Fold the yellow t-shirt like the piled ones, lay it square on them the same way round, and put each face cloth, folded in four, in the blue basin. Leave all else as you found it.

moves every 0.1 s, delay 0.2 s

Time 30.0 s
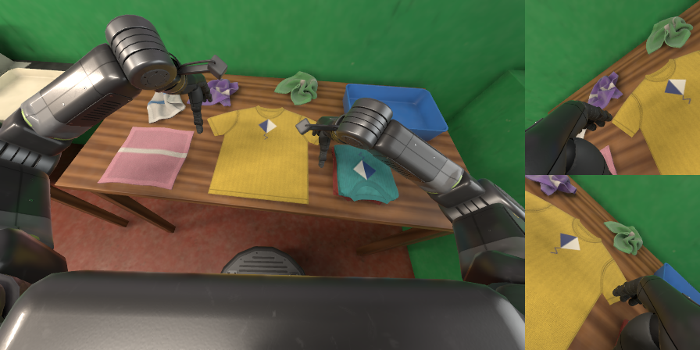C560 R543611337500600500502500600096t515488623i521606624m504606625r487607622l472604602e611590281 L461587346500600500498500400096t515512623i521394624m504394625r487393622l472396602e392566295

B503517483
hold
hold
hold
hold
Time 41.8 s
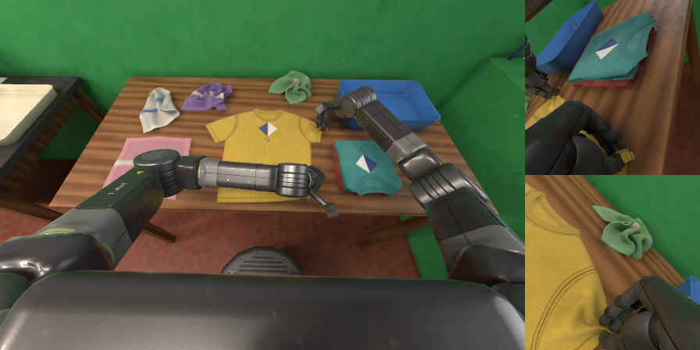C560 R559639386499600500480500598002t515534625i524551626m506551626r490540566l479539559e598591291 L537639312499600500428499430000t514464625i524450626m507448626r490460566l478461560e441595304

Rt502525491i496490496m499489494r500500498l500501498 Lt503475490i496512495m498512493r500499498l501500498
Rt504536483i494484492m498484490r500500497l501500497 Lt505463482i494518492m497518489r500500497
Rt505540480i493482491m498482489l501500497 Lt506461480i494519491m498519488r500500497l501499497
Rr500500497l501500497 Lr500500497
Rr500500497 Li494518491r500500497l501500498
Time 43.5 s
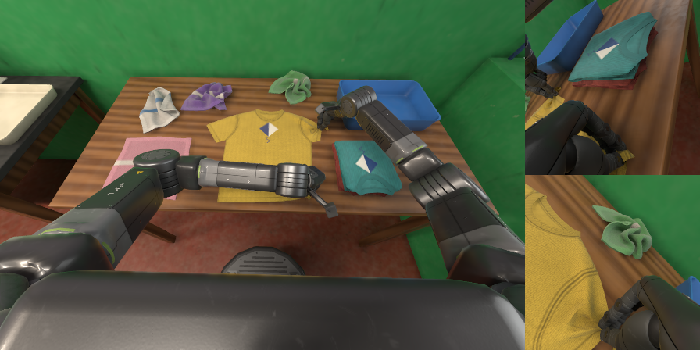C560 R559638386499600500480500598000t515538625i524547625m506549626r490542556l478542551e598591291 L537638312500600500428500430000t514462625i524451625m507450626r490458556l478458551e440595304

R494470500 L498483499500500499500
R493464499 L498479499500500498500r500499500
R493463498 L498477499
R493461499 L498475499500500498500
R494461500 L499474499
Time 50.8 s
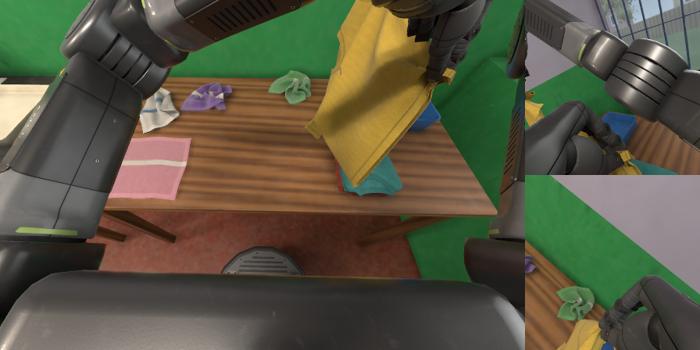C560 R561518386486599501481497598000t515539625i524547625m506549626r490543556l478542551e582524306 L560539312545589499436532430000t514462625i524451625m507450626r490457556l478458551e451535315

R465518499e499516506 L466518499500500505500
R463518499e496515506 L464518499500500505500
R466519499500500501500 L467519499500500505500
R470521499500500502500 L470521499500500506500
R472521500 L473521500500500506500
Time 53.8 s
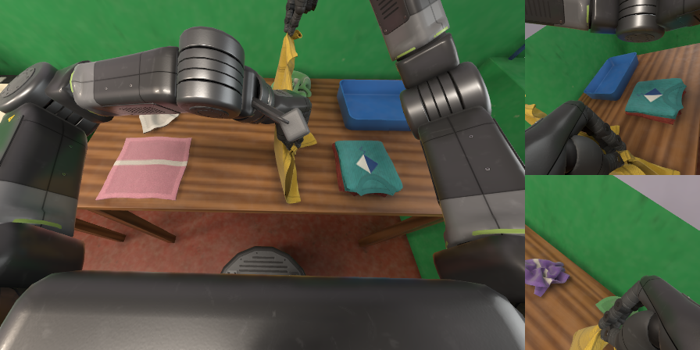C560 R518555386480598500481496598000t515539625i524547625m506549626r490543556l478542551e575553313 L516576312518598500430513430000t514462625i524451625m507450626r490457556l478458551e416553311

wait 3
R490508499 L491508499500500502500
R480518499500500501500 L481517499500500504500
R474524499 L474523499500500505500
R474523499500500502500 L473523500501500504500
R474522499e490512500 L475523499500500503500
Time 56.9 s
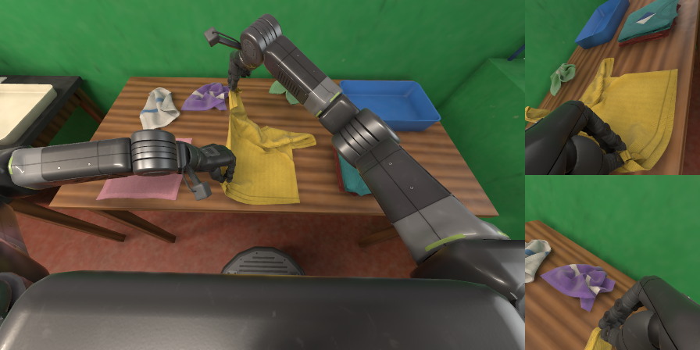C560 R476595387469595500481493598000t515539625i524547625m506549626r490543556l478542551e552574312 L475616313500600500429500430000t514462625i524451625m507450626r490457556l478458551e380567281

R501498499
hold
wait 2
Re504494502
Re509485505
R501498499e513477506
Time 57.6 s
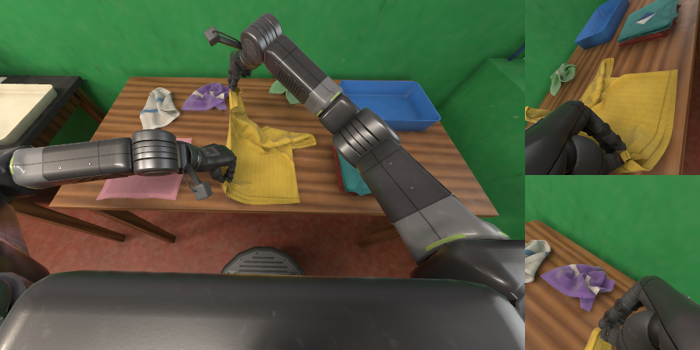C560 R476594387469595500481493598000t515539625i524547625m506549626r490543556l478542551e553573312 L475616313500600500429500430000t514462625i524451625m507450626r490457556l478458551e380567281

Re513474506
Re511473505
Re509473504
Re507472503 L501498499
Re505470502
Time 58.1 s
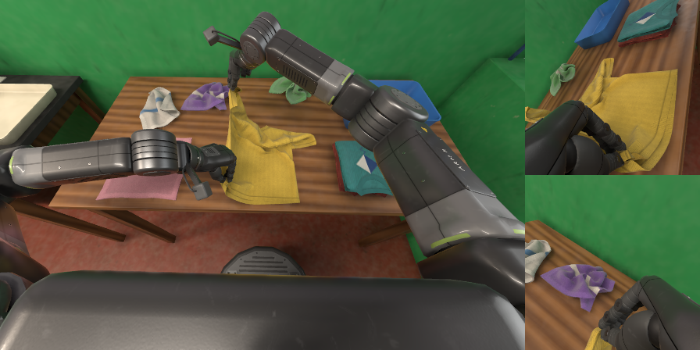C560 R476594387469595501481493598000t515539625i524547625m506549626r490543556l478542551e559561314 L475616313500600500429500430000t514462625i524451625m507450626r490457556l478458551e380567281

Re501471502
Re499472501
Re497471500
R501499499e496474499
R498501499501500501500e495484499 L500500499
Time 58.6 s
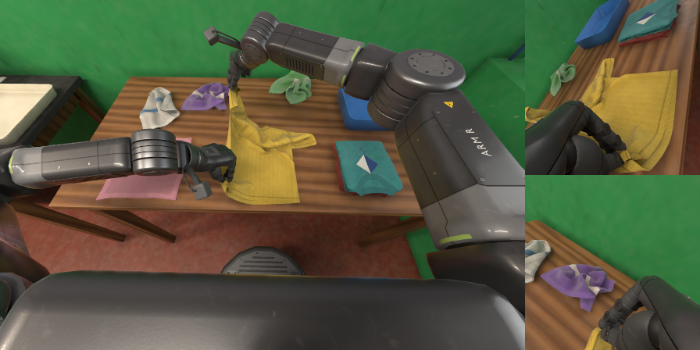C560 R476594387469595500481493598000t515539625i524547625m506549626r490543556l478542551e560546315 L475615313500600500429500430000t514462625i524451625m507450626r490457556l478458551e380567281

R495505499501500502500e495498500 L498502499
R490509499502501504500e493505501 L494505499
R487513499502501505500e493512501 L492507499
R483515499503501506500e490513501 L490507499
R482518499503502506500 L490508499
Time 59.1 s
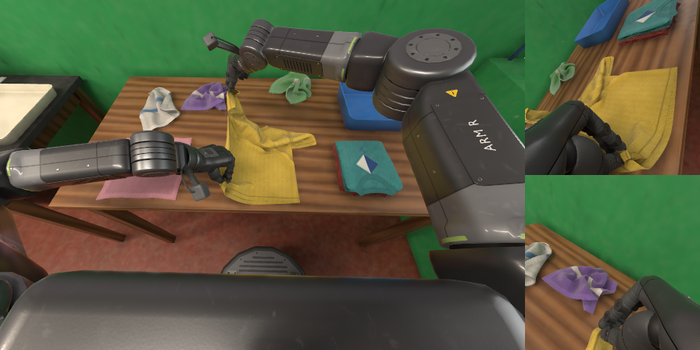C560 R473597387466594502482491598000t515539625i524547625m506549626r490543556l478542551e558543315 L473617313500600500429500430000t514462625i524451625m507450626r490457556l478458551e379567280

R482519499503502506500 L490509500
R483520499504502507500 L490510500
R483520500504501507500 L489510499
R483521500504501507500 L489510499
R483521500503502507500 L489510499
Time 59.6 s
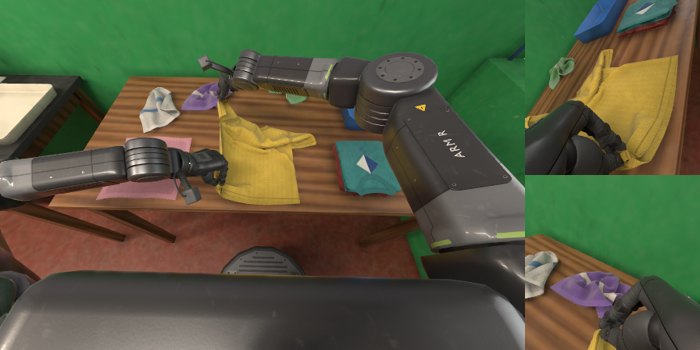C560 R463608387455589509486484598000t515539625i524547625m506549626r490543556l478542551e552553315 L468622313500600500429500430000t514462625i524451625m507450626r490457556l478458551e375567273

R483521499504502507500 L489511500
R484521500504502508500 L490511499
R485522500504502509500 L490511499
R486522500504503510500 L490510499
R486523499504504512500 L490511499
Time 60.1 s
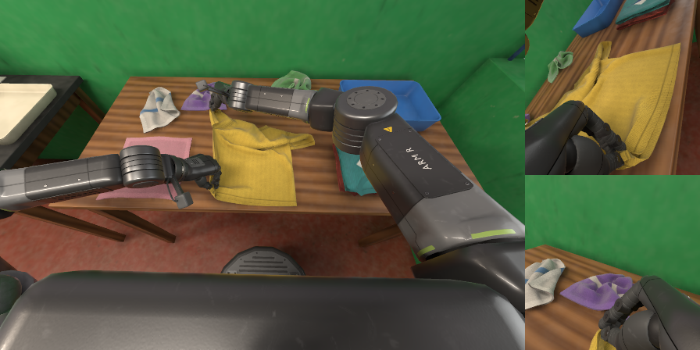C560 R454618388445582515491477597000t515539625i524547625m506549626r490543556l478542551e546566313 L462628313500600500429500430000t514462625i524451625m507450626r490457556l478458551e373567268

R486523499504504512500 L490511499
R486523499505503512500 L490512499
R488521500505503511500 L490511499
R489520500504503510500e470528477 L491510499
R492514500504503508500e470518479 L493507500
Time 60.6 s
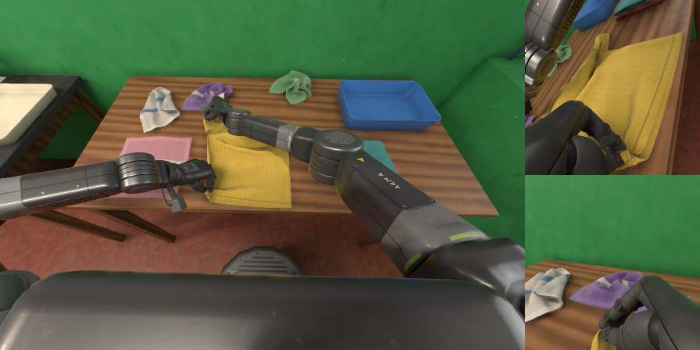C560 R446630388431569523502470595000t515539625i524547625m506549626r490543556l478542551e537585304 L457634313500600500429500430000t514462625i524451625m507450626r490457556l478458551e371567263

R494511499503502506500e473512482 L496506500
R498508498501501503500e483508487 L498503499
hold
R502498499
hold
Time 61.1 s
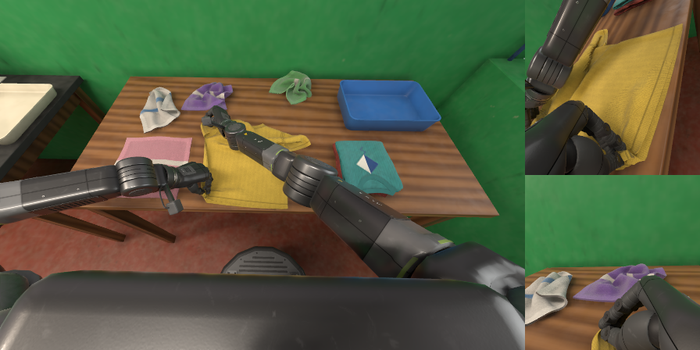C560 R443636389426562527507468594000t515540625i524547625m506549626r490543556l478542551e527591297 L454637313500600500429500430000t514462625i524451625m507450626r490457556l478458551e370566262

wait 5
Rt505535482i494484492 Lt505463481i494518491m497518489
Rt503523489i498494497m499492494r500499502l500499501 Lt504475488i497508496m499508493r500501502l500501501
Rt501498498i501513501m500512499r500499504l501499503 Lt501500498i501489501m500488499r500502506l501502503
Rt500479500i500525501m500526501r500497507l501498507 Lt500519500i501480500m500474501r500502505l501502507
Rt500475501i499526500m499523500r500498508l501499505 Lt500524501i501476500m499477500r500502507l501501504
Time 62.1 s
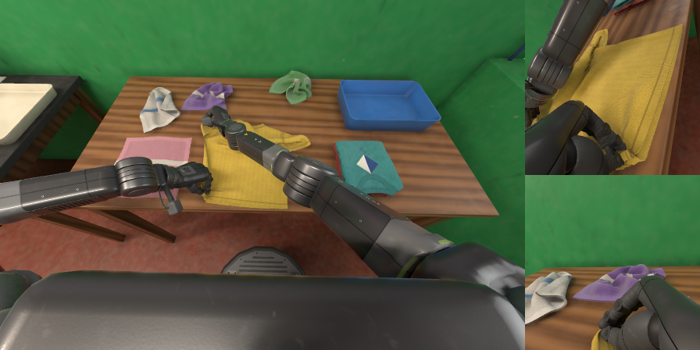C560 R443635389426562527507468594000t515540625i524547625m507549626r490543556l478542551e527591297 L454637313500600500429500430000t515462625i524451625m507450626r490457556l478458551e370566262

Rt499479501m499517500l500499503 Lt500522501i499481499m499483500r500501505
Rt500492500m500506499r500500502l500500502 Lt500509500m499495499l500500502
Ri500502500r500500501 Lt500501500i499497500
Rl500500502 Lt500499500r500500501
Rt500501500 Li500501500l500500501
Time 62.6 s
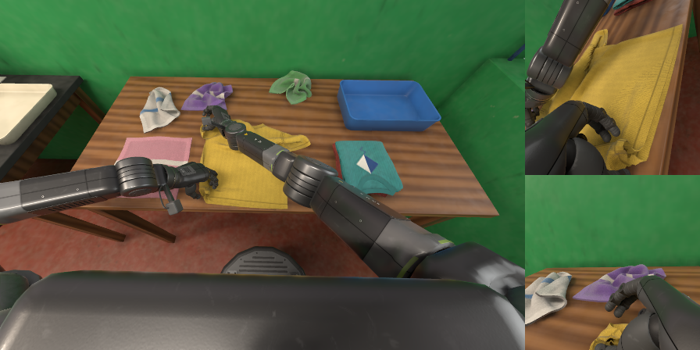C560 R443635389426562527507467594044t515517624i524576625m506576625r490540565l479539557e527592297 L454637313500600500429500430045t515483625i524424625m506424625r490460565l479460557e370566262

hold
Ll501500501
Rl501500501
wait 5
R502490500500499498500 L501494499
R504485499499499496500 L501489499500499500500
R507478499498498494500 L500482500
R511474498497497491500 L499477500500498500500
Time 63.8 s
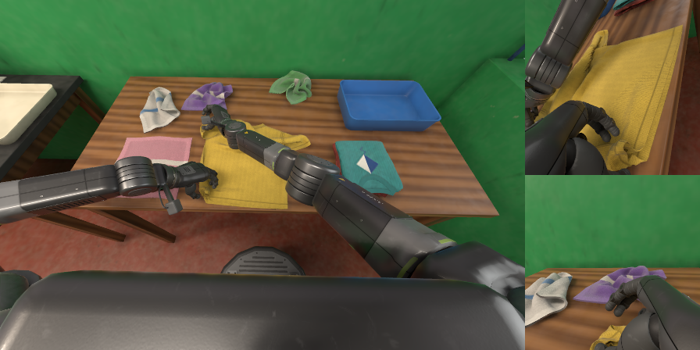C560 R444632389428564526506467594043t515518624i524576625m506576625r490540566l479539560e531589300 L454635313500600500429500430043t515482625i524425625m506424625r490460566l479461559e370566262

R515469498496497489500 L498473501501497500500
R520470496495497487500e528455523 L497473501500495500500
R525471494494497487500e529462517 L495475504500494500500
R530472493494497487500e532472512 L492479508500493500500
R535473491494498488500e534477509 L489482513500493500500
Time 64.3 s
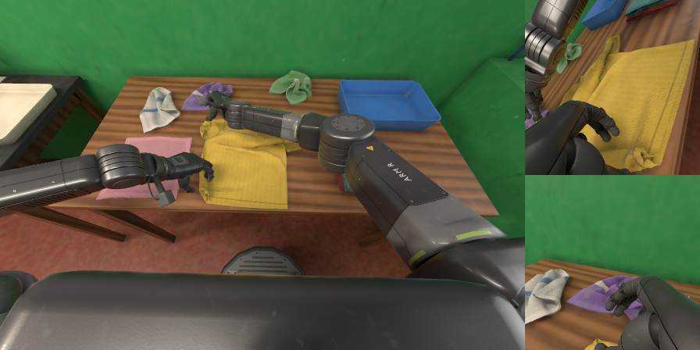C560 R452620388440578519496473596043t515518624i524576625m506576625r490540566l479539560e546571312 L453624314500600500434500425043t515482625i524425625m506424625r490460566l479461559e368561259

R539476489494498489500e537475506 L486484516500492500500
R544476489495498490500e538471505 L482485520500492500500
R547479488495498490500e538470502 L480487523500492500500
R549481488495499489500 L479488525500492500500
R550484488494499489500 L480489525500492501500
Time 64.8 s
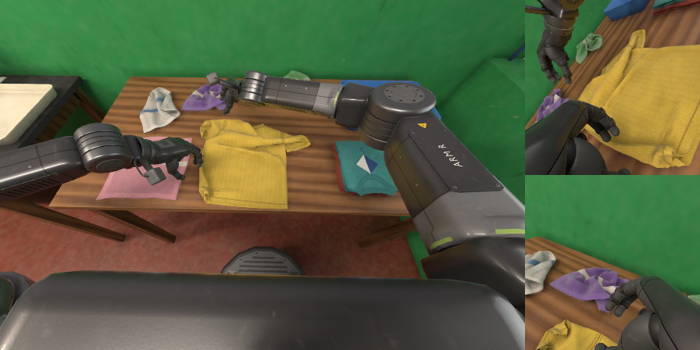C560 R472609383456589510489484598043t515518624i524576625m506576625r490540566l479539560e564559315 L445616323500600500444500417043t515482625i524425625m506424625r490460566l479461559e367558258

R550487489494498489500 L481490524500492501500
R549490490495498490500e530480494 L482491522500492500500
R547493491496499491500e529483492 L484491520501492500500
R547497491497501492500e530488490 L485492519501493500500
R547498491499502493500e530491488 L487492517500494500500e501496505
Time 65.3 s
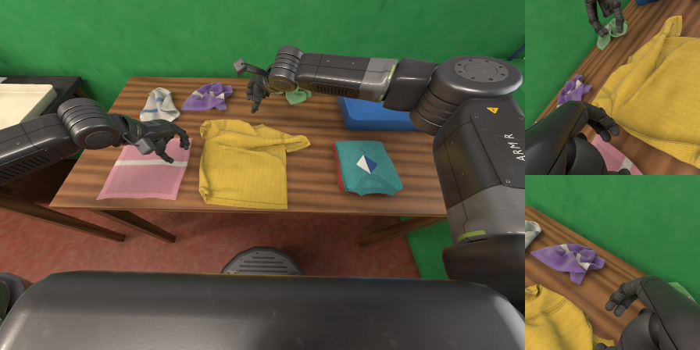C560 R497604377473596501484494599043t515518624i524576626m506576625r490540566l479539560e581548311 L434612335500600500456500410043t515482625i524425625m506424625r490460566l479461559e367557258

R548499492500502494500e532492486 L487493517500494500500
R548499492500502494500 L487493517500493501500
R548499492499502494500 L488494516500493501500
R547499492499502494500 L489494516501494500500
R548501492499502494500e526494483 L489494515501494500500
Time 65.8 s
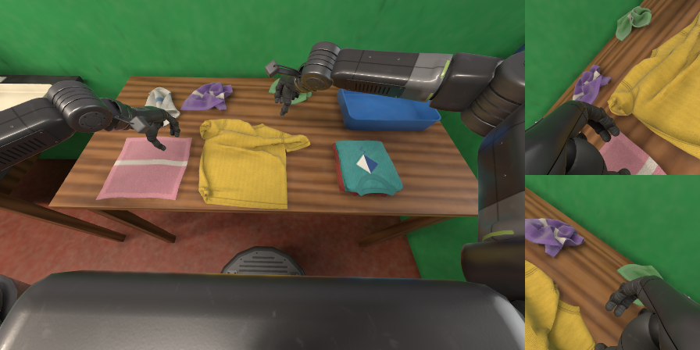C560 R520604373484599501487497599043t515518624i524576625m506576625r490540566l479539560e597544305 L428609344500600499467499406043t515482625i524425625m506424625r490460566l479461559e368556261

R548501492499502494500 L489495515500494500500
R549501493500502493500 L489495515500494501500
R547503493500502494500 L491496514500494500500
R544503494500502494500 L492496512501495500500
R537502495499501495500 L493497510501495500500
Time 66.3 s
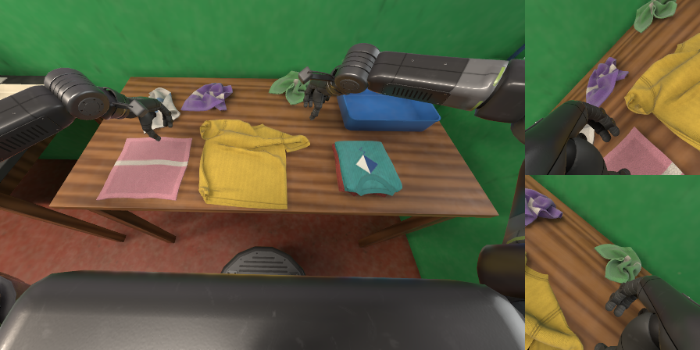C560 R544606370494600501491499600043t515518624i524576625m506576625r490540566l479539560e610543296 L422607352500600500476500403043t515482625i524425625m506424625r490460566l479461559e369557265

R529501496499501496500e512496488 L495498507
R519501497 L497499505500498500500
R509500498
hold
hold
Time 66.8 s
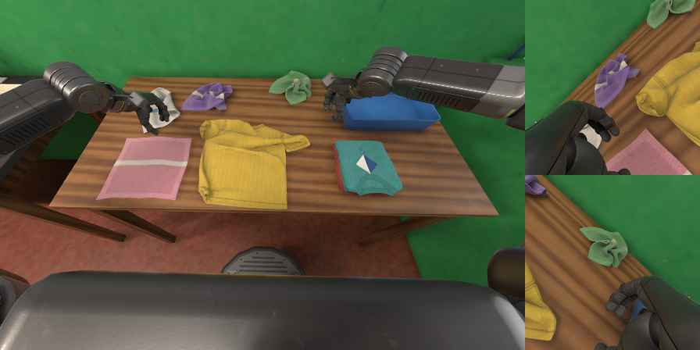C560 R557607369499600500492500600043t515518624i524576625m506576625r490540566l479539560e615543290 L419607356500600500481500402043t515482625i524425625m506424625r490460566l479461559e370557266

hold
hold
hold
L500499498
R500500499
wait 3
R496499501500502500500t500505500i500495500m500495500 L506499505500499501500t500494500i500504500m500505500
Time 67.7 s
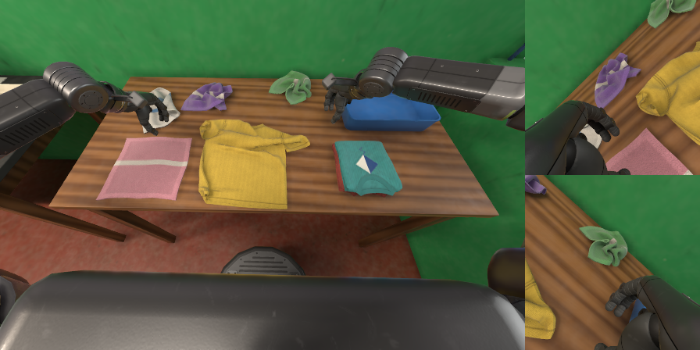C560 R557607369499600500492500600043t515518624i524576626m506576625r490540566l479539560e615543290 L419607355500600500481500402043t515482625i524425625m506424625r490460566l479461559e370557266

R491499502501503500500 L512499512
R485500503501505500500t500505500i500495500m500495500 L520500520500498500500i500504500m500505500
R480502504500507500500t500504500i500496500m500495500 L526502526500497500500t500496500i500504500m500504500
R475505505500509500500t500507498i499496499m500496499l500500499 L531504530500497500500t500496499i500501500m500502500
R472507506500510499500t499501500i500498500m500498500l500499500 L533506532500497500500t501485496i499506499m500506498r500499498l500500498e526505538
